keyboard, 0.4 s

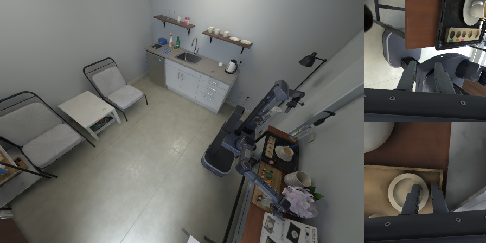R 844 1137 19, 33 93 -15, -42 0 -91, 19. L 1310 951 948, -31 82 -48, -45 -57 -69, 31. Base. Camera 2167, 7 79 61, 100 -9 0

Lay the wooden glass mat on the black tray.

R> a1 w1 x19
